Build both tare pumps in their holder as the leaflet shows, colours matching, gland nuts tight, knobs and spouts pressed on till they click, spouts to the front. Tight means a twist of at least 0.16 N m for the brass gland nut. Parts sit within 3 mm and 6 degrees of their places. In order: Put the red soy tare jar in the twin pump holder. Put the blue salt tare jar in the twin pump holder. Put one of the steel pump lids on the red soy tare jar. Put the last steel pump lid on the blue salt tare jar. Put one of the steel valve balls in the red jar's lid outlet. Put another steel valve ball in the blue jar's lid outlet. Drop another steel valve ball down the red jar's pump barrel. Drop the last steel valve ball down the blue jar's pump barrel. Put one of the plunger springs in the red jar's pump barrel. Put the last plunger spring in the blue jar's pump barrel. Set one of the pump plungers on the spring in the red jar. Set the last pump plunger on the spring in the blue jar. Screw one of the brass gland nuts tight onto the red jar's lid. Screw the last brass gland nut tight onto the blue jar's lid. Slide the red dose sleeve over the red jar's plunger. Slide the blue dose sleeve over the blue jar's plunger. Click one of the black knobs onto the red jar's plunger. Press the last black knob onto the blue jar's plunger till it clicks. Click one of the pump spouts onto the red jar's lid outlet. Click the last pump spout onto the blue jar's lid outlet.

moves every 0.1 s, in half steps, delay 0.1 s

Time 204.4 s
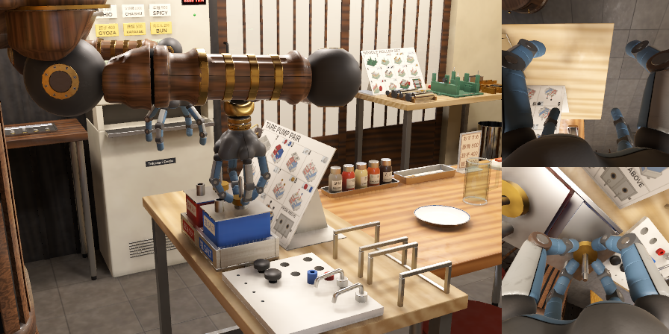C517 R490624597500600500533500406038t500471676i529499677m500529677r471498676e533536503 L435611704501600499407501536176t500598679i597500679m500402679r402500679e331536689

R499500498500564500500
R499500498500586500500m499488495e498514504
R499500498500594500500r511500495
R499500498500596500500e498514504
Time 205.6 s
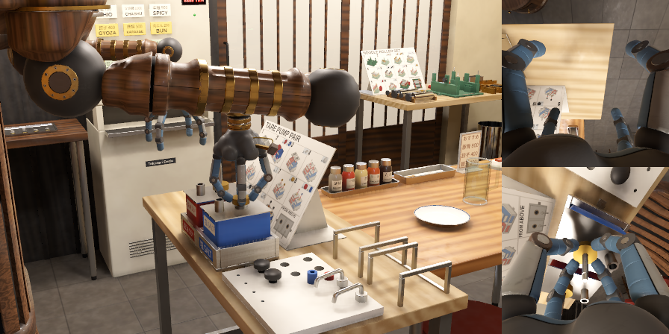C517 R490624597500600500401500512038t500471676i528499676m501529676r471499676e533546502 L435611704501600499407501536176t500598679i597500679m500402679r402500679e331536689

R499500498500596500500
R499500498500594500500i489503495m497489495r512499495
R499500498500594500500e495522503
R499500498500594500500
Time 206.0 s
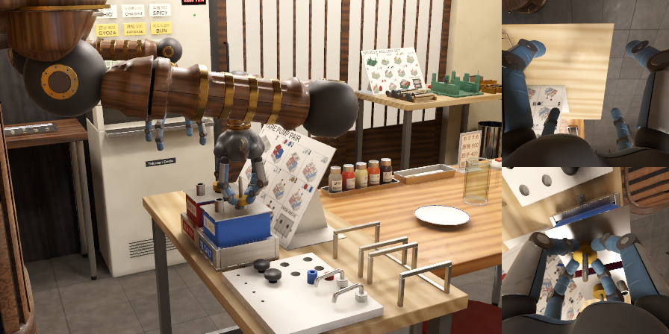C517 R490624597500600500434500575038t500471676i528500676m500529676r471499676e532550501 L435611704501600499407501536176t500598679i597500679m500402679r402500679e331536689

R499500498500594500500e496522501
R501500497500594500500
R499500498500594500500i490504495e496522501
R499500498502594499500m499490496
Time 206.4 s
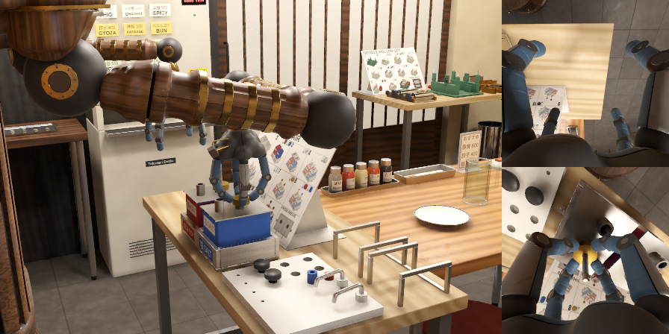C517 R490624597500600500499500600038t500471676i528500676m499529676r471499676e531554501 L435611704501600499407501536176t500598679i597500679m500402679r402500679e331536689

R501500497502594499500t500506497e494524499
R501500497500594500500i490502495
R499500498500594500500
R499500498500594500500e491528501
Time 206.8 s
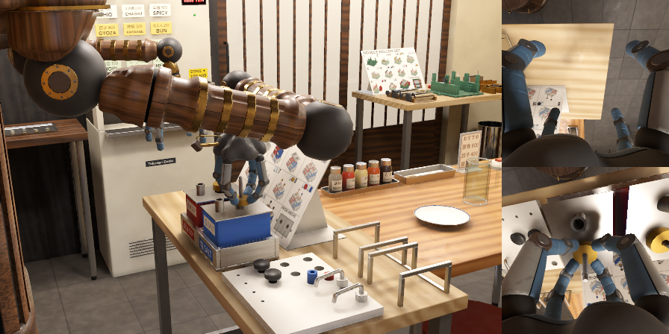C517 R490624597500600500565500576038t500471676i528500676m499529676r471499676e529561501 L435611704501600499407501536176t500598679i597500679m500402679r402500679e331536689

R499500498500596500500
R498498497500596500500e491526504
R498500497500598500500
R498500497500598500500i490501495m500490495
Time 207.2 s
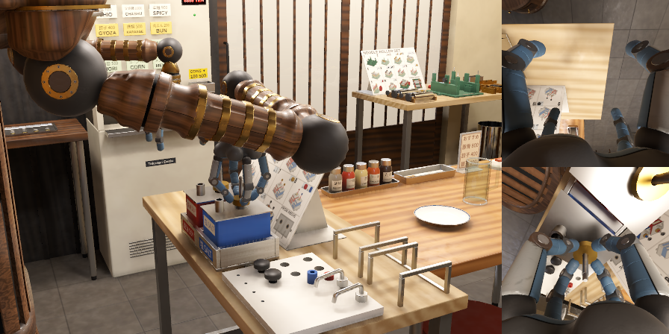C517 R490624597500600500599500512038t500471676i528500676m499529676r471499676e527567501 L435611704501600499407501536176t500598679i597500679m500402679r402500679e331536689

R498498497502598499500e487534502
R499498498502598499500r513499493
R499498498500596500500e483534504
R499498498500568500500m500490496r513499494
